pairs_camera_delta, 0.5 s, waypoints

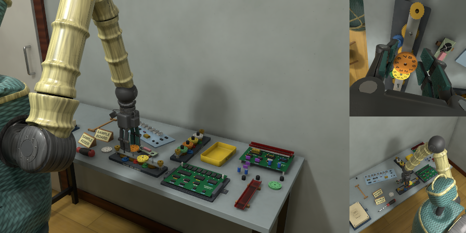R -188 116 1390, 1 92 39, 62 -31 72, 47. Base. Camera 715, 0 -93 -38

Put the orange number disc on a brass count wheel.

position x=-3 y=+6 z=+3 rotation rx=+0.1 ry=-0.1 rz=+0.4 grip=-8 | base forward=+0 left=+0 turn_left=+0.0
